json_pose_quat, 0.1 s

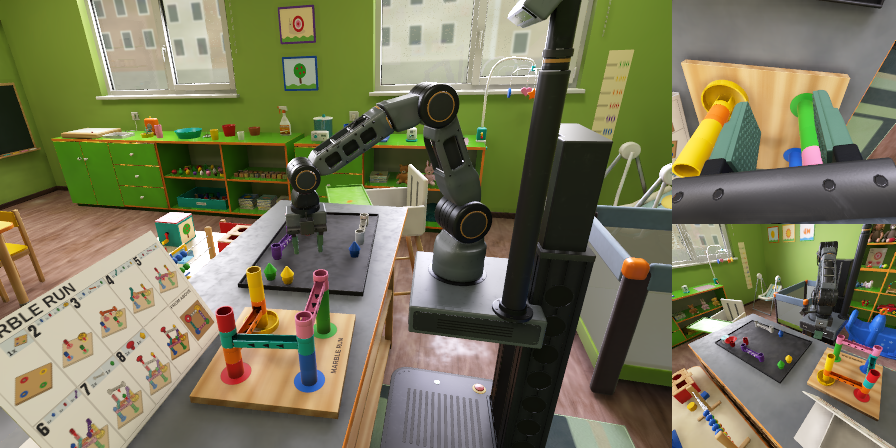R 438 179 195, 3 -7 -100, -94 -35 0, 48. Base. Camera 144 996 624, 24 -89 -40, -97 -24 -4
{"arm": {"position": [0.438, 0.179, 0.195], "rotation": [0.022, 0.822, -0.568, 0.031], "gripper": 0.048}, "base": [0.000, 0.000, 0.000]}

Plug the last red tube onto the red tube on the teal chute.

{"arm": {"position": [0.456, 0.128, 0.184], "rotation": [0.029, 0.843, -0.535, 0.048]}}
